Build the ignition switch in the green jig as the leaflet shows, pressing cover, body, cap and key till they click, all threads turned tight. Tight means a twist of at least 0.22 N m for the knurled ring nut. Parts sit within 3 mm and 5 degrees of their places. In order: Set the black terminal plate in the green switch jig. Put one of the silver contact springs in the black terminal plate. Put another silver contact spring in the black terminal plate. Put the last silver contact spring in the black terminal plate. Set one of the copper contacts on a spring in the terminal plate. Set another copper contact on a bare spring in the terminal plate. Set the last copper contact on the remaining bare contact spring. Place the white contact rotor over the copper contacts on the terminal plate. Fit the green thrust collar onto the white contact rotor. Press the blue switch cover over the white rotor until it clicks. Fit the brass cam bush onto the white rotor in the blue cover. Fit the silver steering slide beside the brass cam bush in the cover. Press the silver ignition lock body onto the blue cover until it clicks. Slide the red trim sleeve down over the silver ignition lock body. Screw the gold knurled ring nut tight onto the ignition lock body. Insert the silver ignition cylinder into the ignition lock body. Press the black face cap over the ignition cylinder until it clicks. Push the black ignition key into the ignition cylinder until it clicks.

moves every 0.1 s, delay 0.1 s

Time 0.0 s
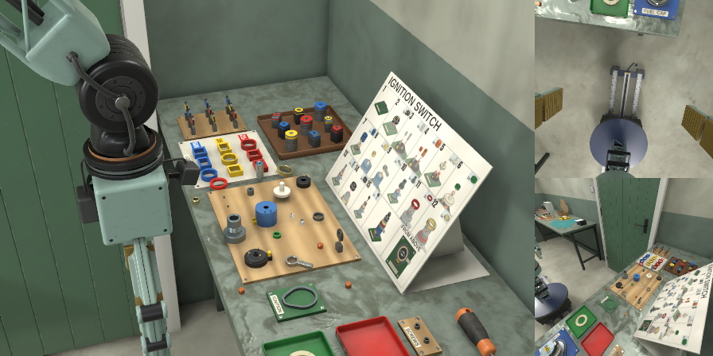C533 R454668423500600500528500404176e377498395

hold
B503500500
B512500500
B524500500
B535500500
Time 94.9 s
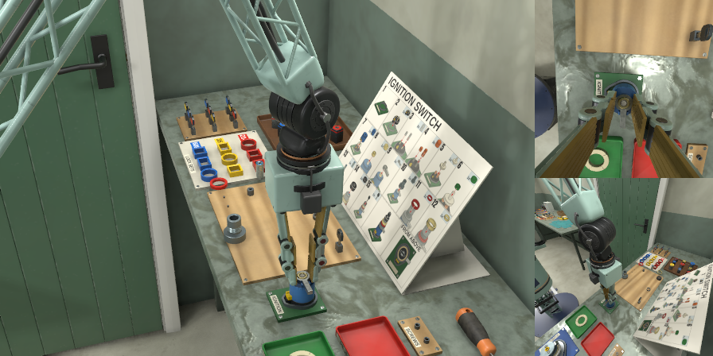C533 R510715499500600500598500521027e463529461

R500500500500500500507
hold
hold
hold
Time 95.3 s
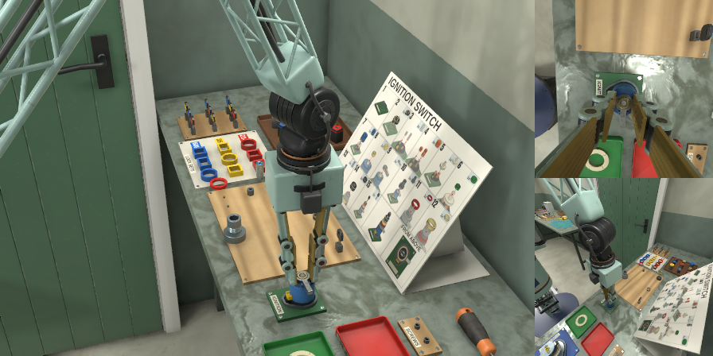C533 R510715499500600500598500521027e463529461

hold
hold
hold
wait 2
R500491500
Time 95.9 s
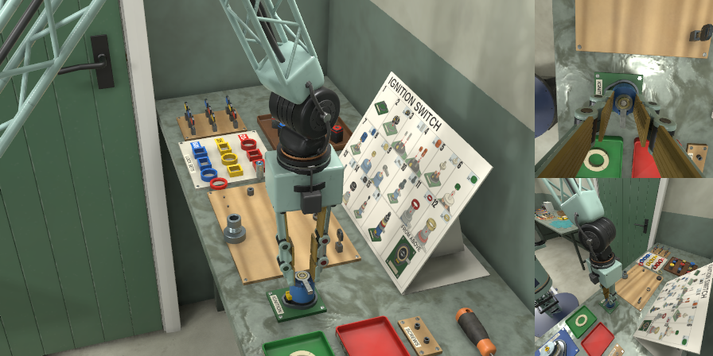C533 R510715499500600500598500521035e463529461

R499482502500502500500
R492479510500509500500
R485483519499518501508
R481490525499527501500
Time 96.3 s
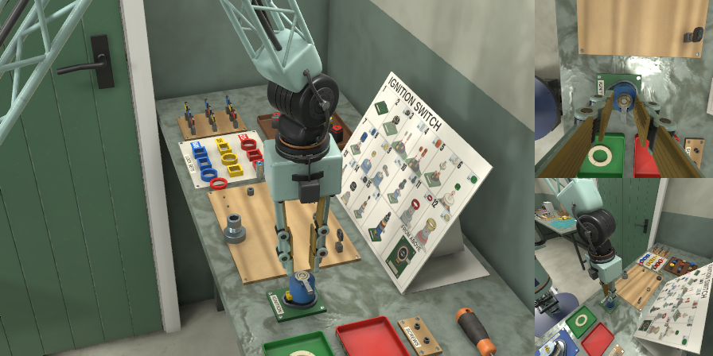C533 R508708501500600501599500511035e457524460

R481496525500533500500
R481500526500536500500
R481500526501536500500
R481500525501536500500
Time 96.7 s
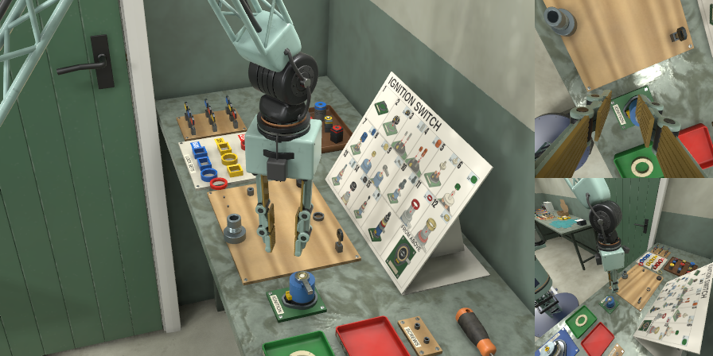C533 R500706513500600499593499463043e451524467

R481500525501536501500
R481500525501536501500
R481500525501535501500
R480500525501535500500
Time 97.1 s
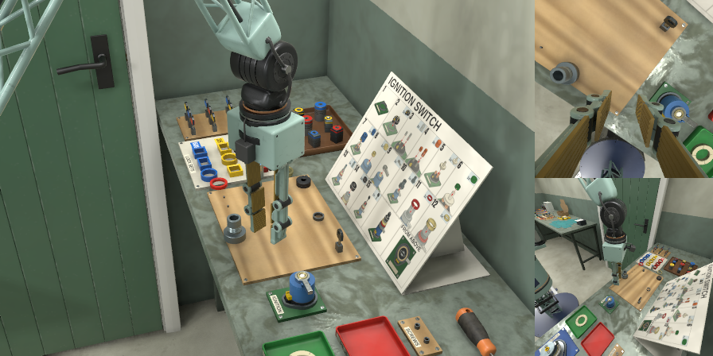C533 R492707524500600499560499420043e446526474

R481500525501536500500
R481501526501536501500
R481502525501536501500
R481504525501535500500
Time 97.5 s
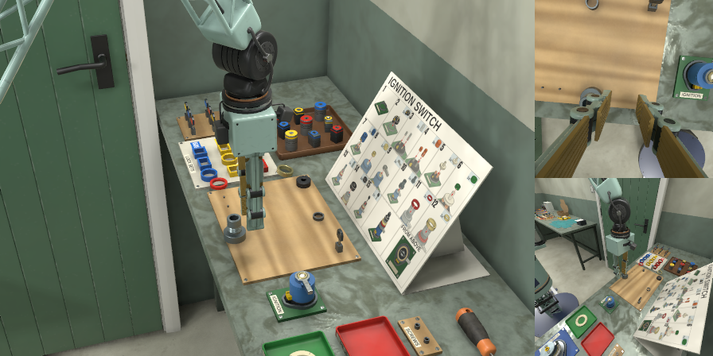C533 R484707535500600499511499401043e441527480

R482507524501532500500
R483510523501528500500
R488511516501519501500
R493511508501509501500
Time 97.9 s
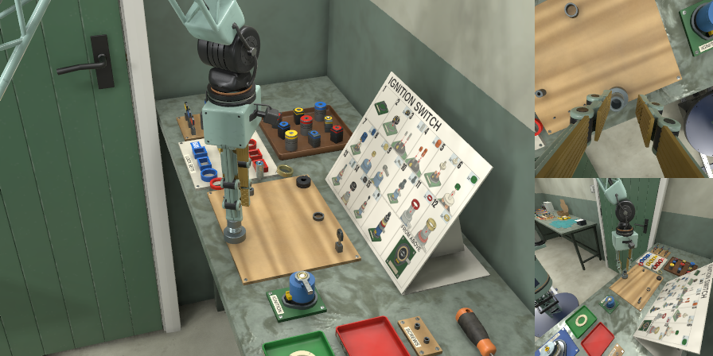C533 R477710545501600499466499406043e438531487

R498508502
R499504501
R500500500501500500500
hold
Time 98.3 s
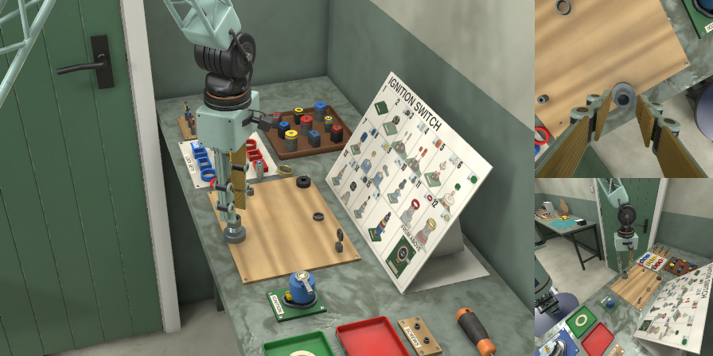C533 R476713547500600499462500407043e438533489

hold
hold
R500503500
R500508500
R500513501
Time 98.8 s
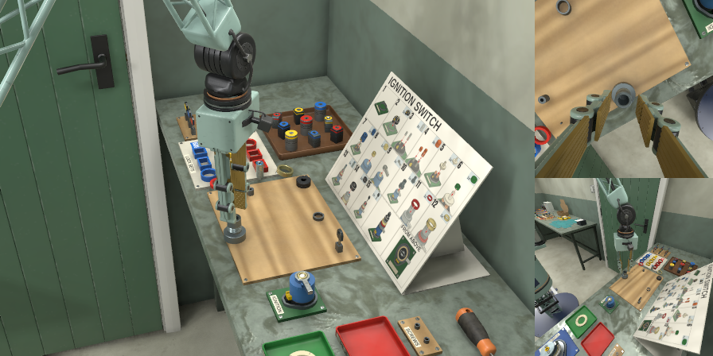C533 R476714547500600500462500408043e439534489

R500516500
R500518500
R500518500
R500514500
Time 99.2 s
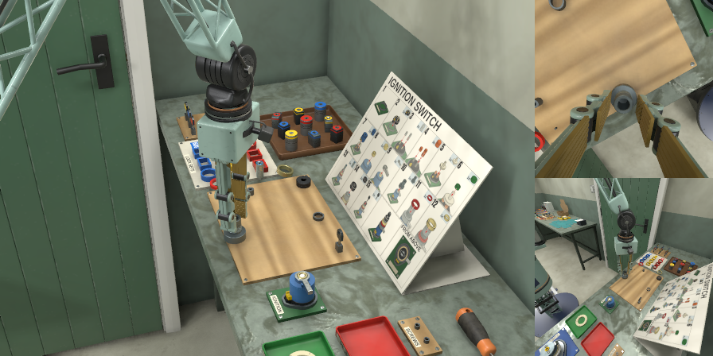C533 R476721547500600500462500408043e441538493

R500508500
R500504500
hold
hold
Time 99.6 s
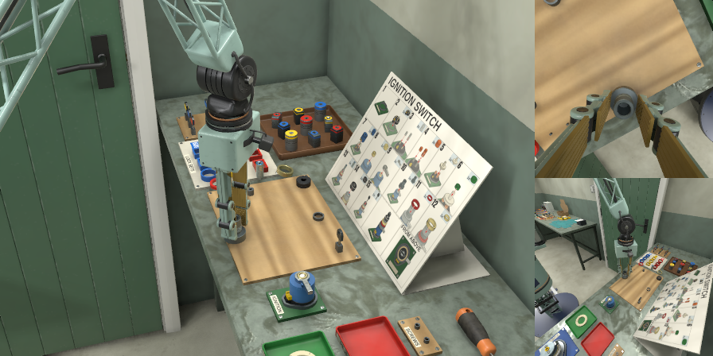C533 R476724547500600500462500408043e441540494

R500500500500500500476
hold
hold
hold
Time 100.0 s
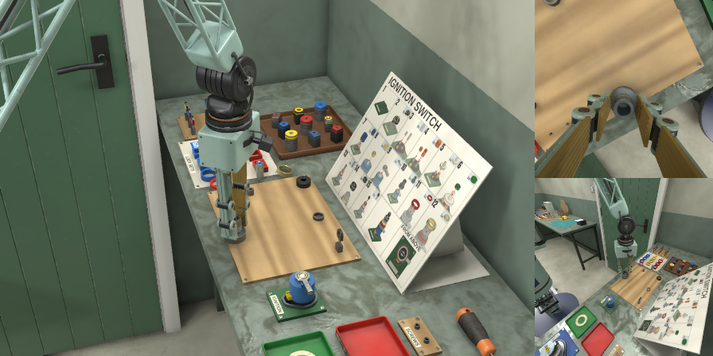C533 R476724547500600500462500408030e441540494

hold
hold
hold
hold
R500489500
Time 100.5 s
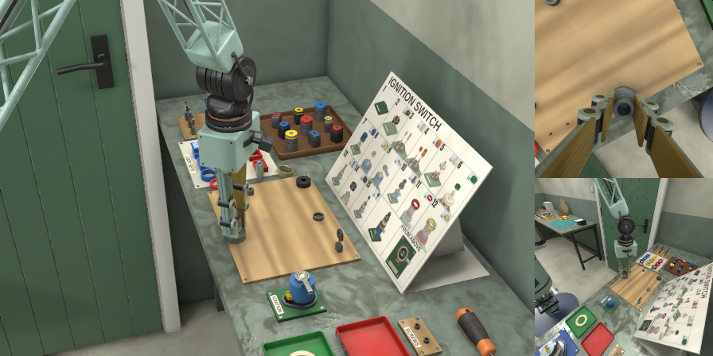C533 R476724547500600500462500408029e441540494

R500479499500497500500
R504471494500486500500
R509472489500473500500
R512477484500466501500
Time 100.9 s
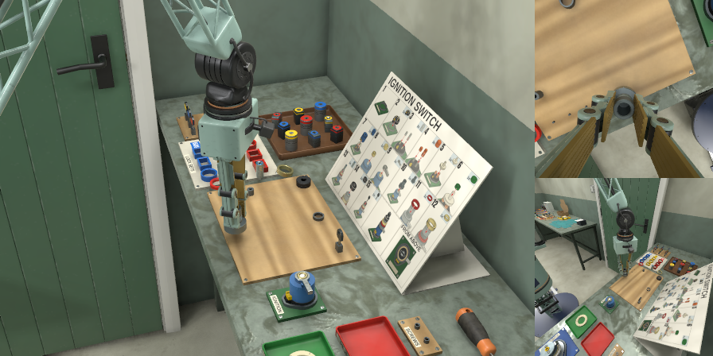C533 R478714544500600500482500402029e439533487

R514483483500464500500
R514490482499463500500
R514491481499462500500
R515493481499462500500
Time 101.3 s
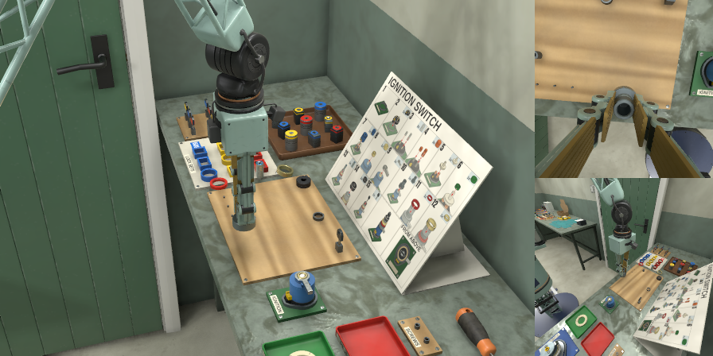C533 R483708536500600501537501407029e442528480

R515494481499462499500
R515495481499463499500
R515496480499463499500
R515496480499462500500
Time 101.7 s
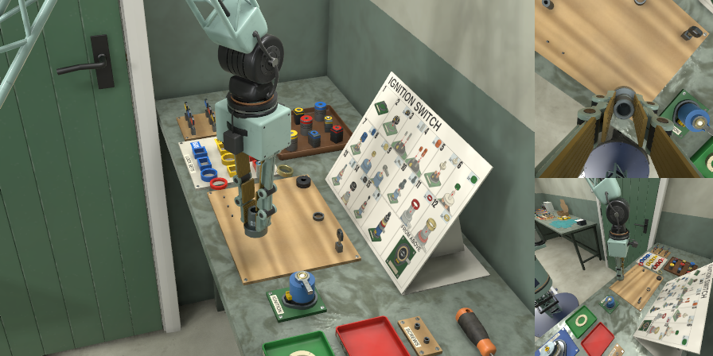C533 R489706528500600500581500441029e445526474

R515497480500462500500
R515497480500463499500
R515498481499463499500
R515498481499464499500
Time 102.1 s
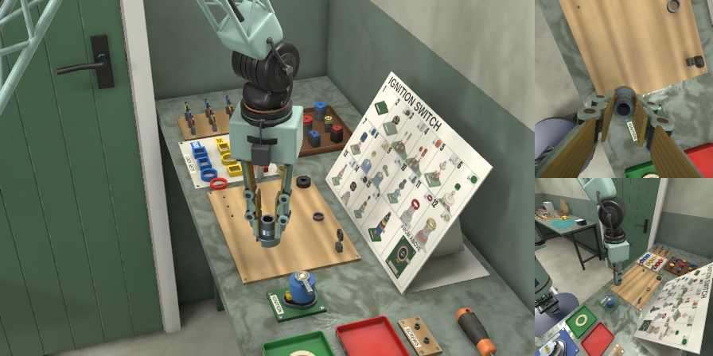C533 R496705519500600501600500494029e449524469

R515499481499464500500
R514499481499464500500
R514499481499464499500
R514499481500464499500
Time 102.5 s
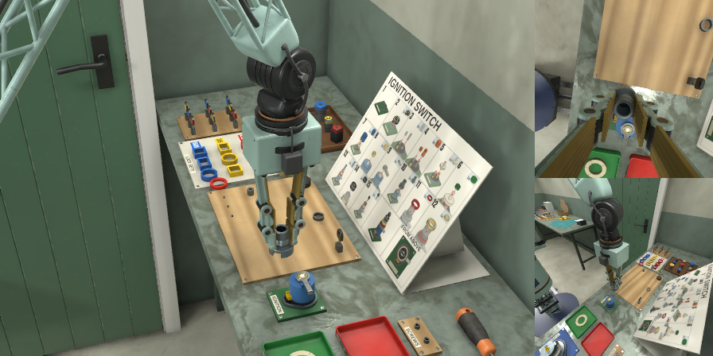C533 R501705511500600500588500547029e453524464

R515499480500465500500
R516500479499465500500
R516502479499469499500
R513504484500480499500
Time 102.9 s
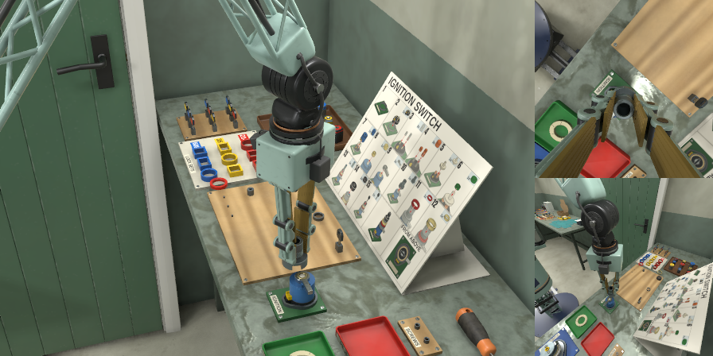C533 R508706501500600500554500584029e457523459

R508505490499491499500
R503503495499497500500
R500501499
R500500500
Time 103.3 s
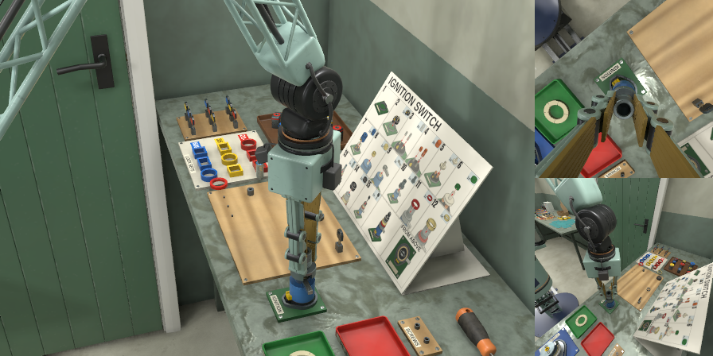C533 R510707498500600500547500588029e459524458

hold
hold
hold
R499501500500501500500
R498503500500502499500
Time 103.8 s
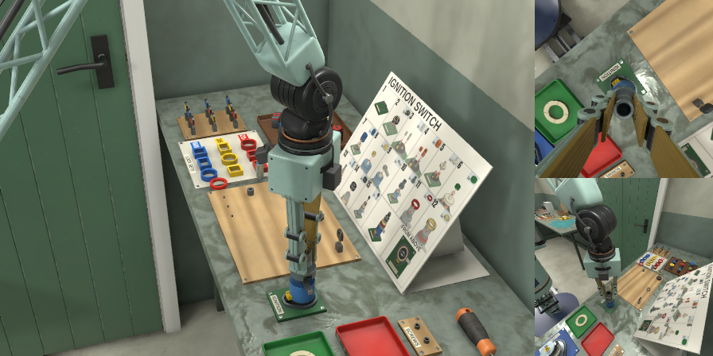C533 R510707499500600500547500588029e460524458

R499504500
R500504500500501500500
R500504500
R500504500
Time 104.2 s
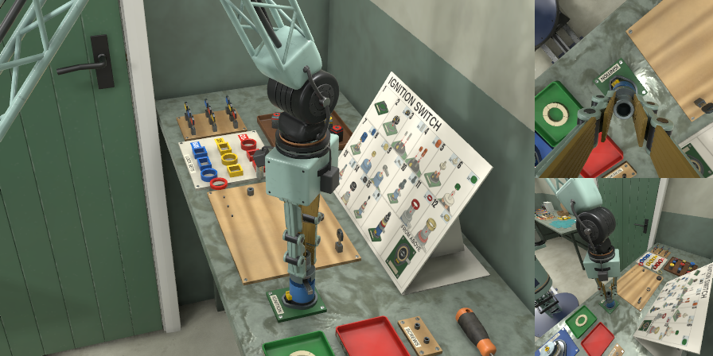C533 R510710499500600500549500587029e460526459

R500502500
hold
hold
hold
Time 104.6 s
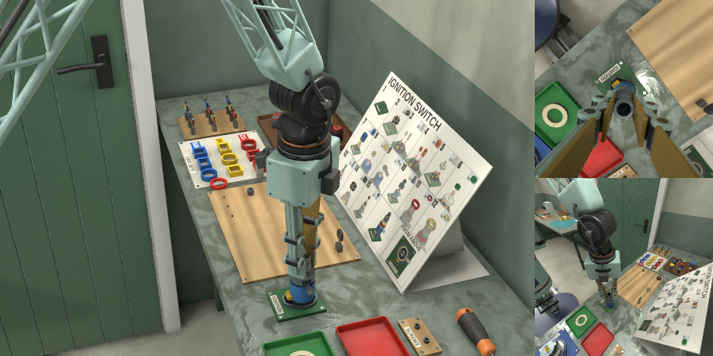C533 R510710499500600499549501587029e460526459

hold
R500501500501501500500
R500501500501502500500
R500501500501502500500
R499502500500502500500
hold
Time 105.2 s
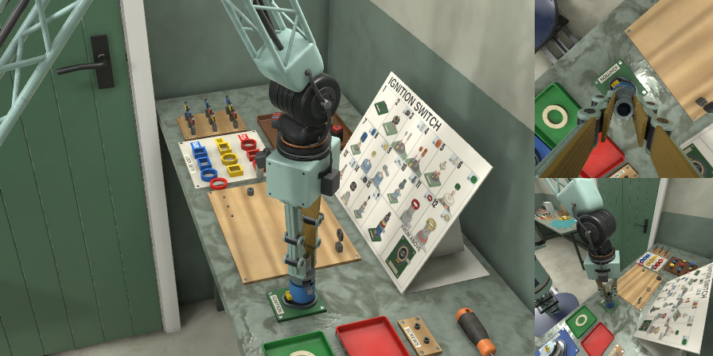C533 R510710499500600500551500586029e460526459

hold
hold
hold
R500501500
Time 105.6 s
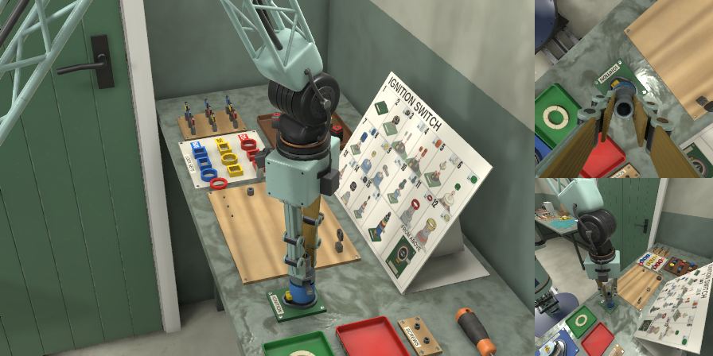C533 R510710499500600499552500585029e460526459

R500501500501498500500
R500500500501496500500
R500499500500496500500
R500499500500496500500
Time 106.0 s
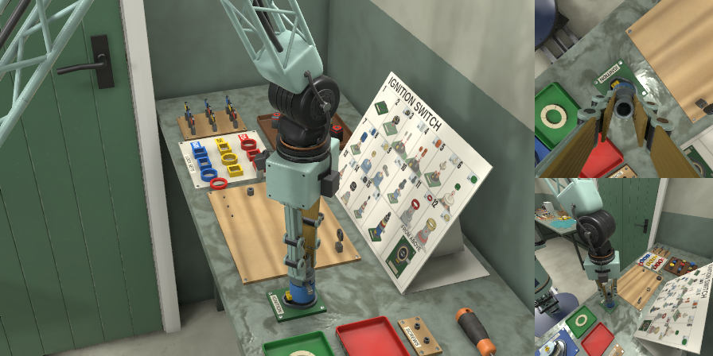C533 R509711499500600500548500588029e461526459

hold
hold
hold
R500502500
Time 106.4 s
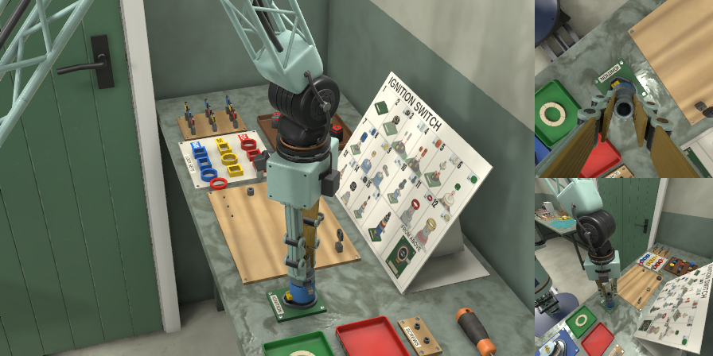C533 R509711499500600500546500589029e461526459

R500504500
R500505500
R500507500
R500509500
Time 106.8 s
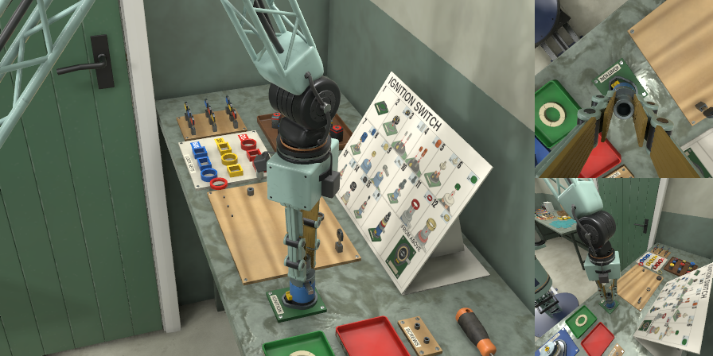C533 R510711499500600500546500589029e461526459

R500511500
R499513500
R499515500
hold
hold
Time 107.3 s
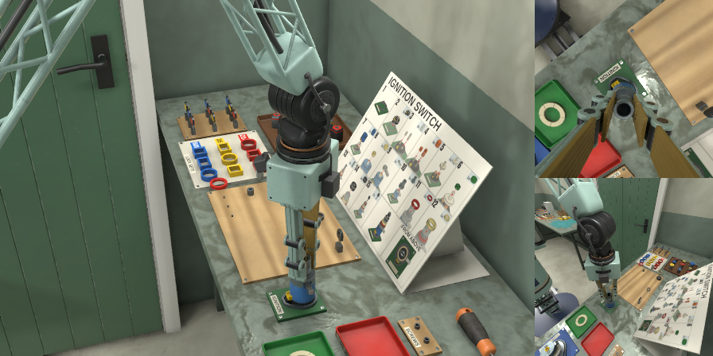C533 R510711499500600500547500589029e461527460

hold
R499511500
R499508500
R499504500
R499501500
R500498500
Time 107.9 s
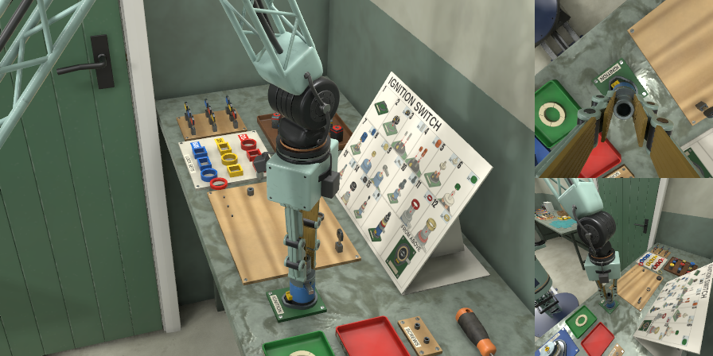C533 R510711499501600500546500589029e461526459

R500496500
R500495500
R500494500
hold
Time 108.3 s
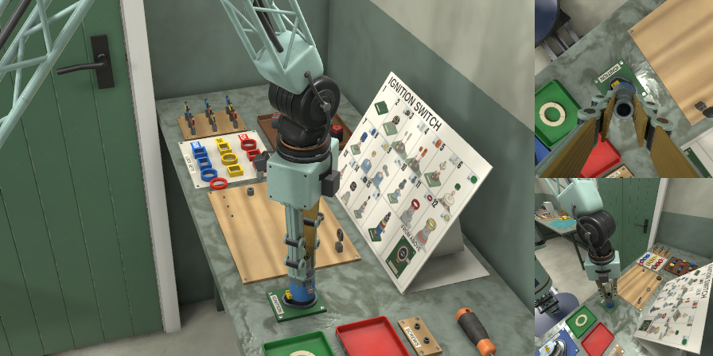C533 R509710499500600500546500589029e460526459

hold
hold
hold
R500501500
R500503500
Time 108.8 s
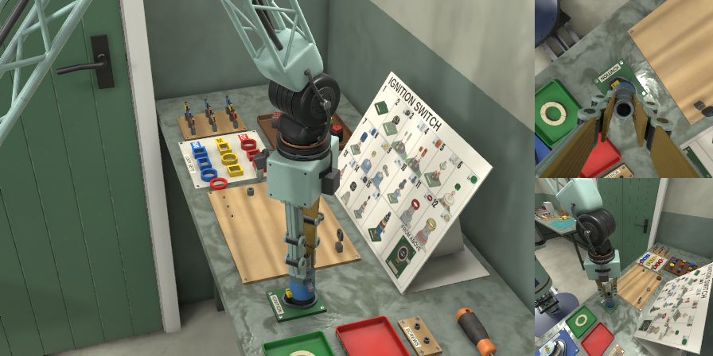C533 R510710499500600500546500589029e460526459

R500503500
R500501500
R500500500
R500500500500500500510
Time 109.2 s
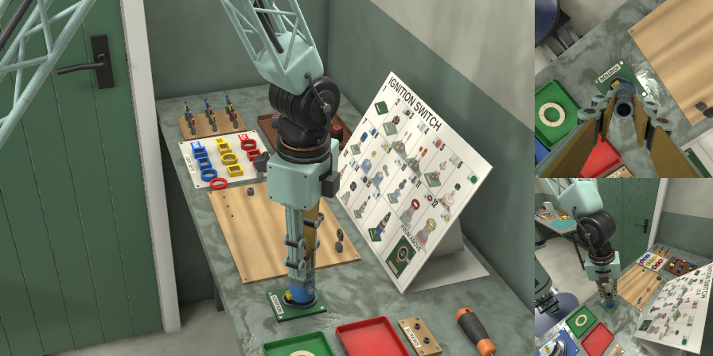C533 R510711499500600500546500589029e461526459

R500500500500500500507
hold
hold
hold
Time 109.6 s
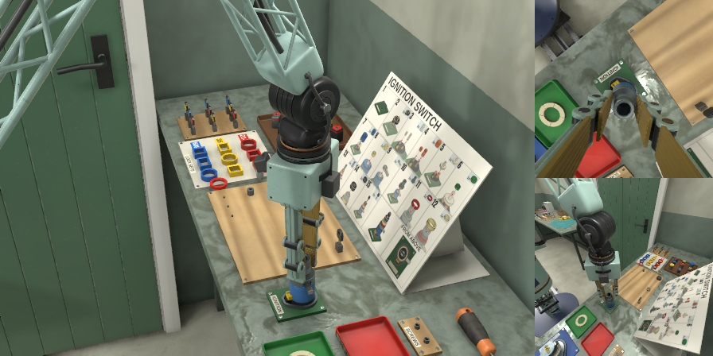C533 R510711499500600500546500589036e461526459

hold
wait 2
R500491500
R499480501
R497467505
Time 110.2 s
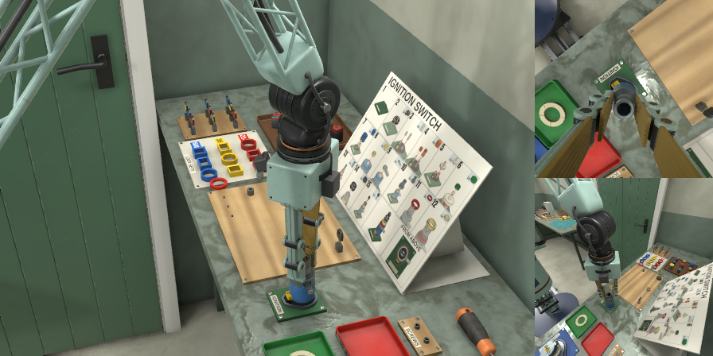C533 R510709499500600500546499589036e459524458

R493463512500501500518
R485473530499504500500
R476488547499508501500
R472499557499511501500
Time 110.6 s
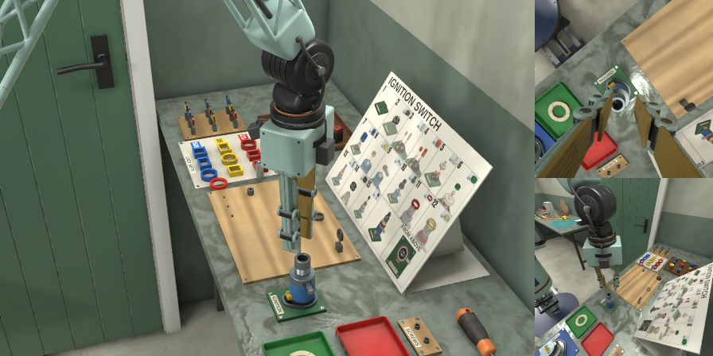C533 R505696508501600501550499587048e450519460

R472501556500512500500
R471502557501513500500
R471504557501513501500
R471503556502513501500
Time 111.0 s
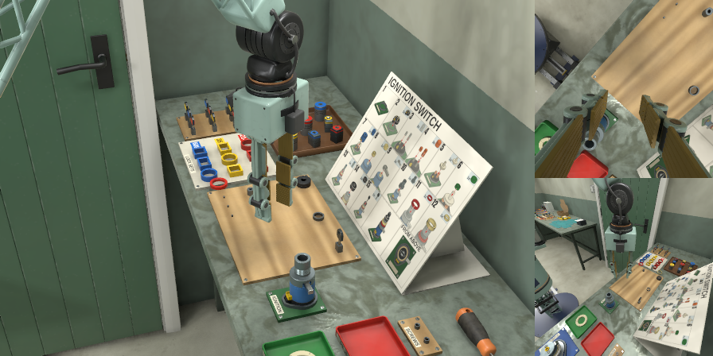C533 R494696532501600498565501576054e443524475

R471505557502513501500
R472507556502513500500
R472509556502513500500
R472511556502513501500
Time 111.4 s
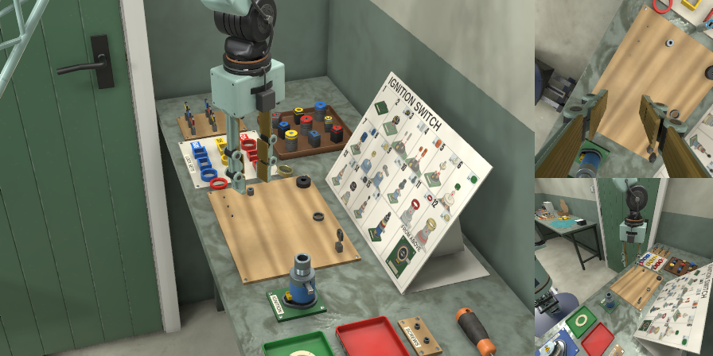C533 R483698556501600498579501561054e436532489

R472513555502513501500
R472518555502512500500
R473522552502512500500
R477529547503512500500
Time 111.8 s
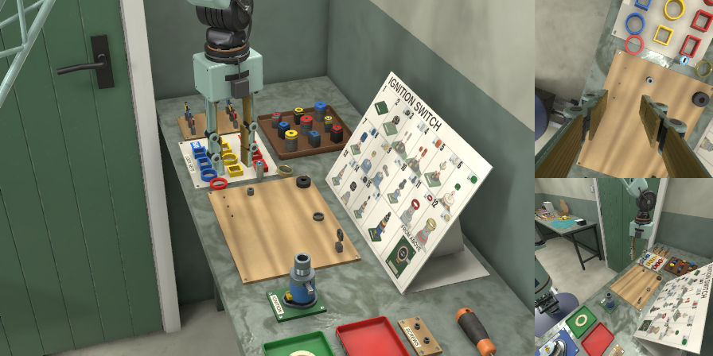C533 R472704580500600498589501545054e431544504

R481533539503511500500
R486533528503508500500
R492532517503504500500
R497524507503502500500
